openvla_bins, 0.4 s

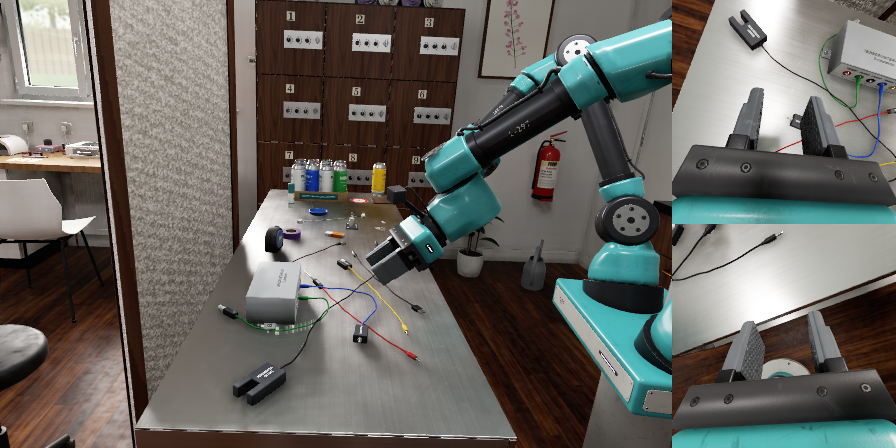R 301 -52 1373, -67 70 25, 18 -18 97, 46. L 75 75 783, -81 58 8, -13 -31 94, 40. Camera 479, 4 -95 -30

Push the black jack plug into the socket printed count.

97 134 128 132 183 129 125 153 120 83 129 115 130 107
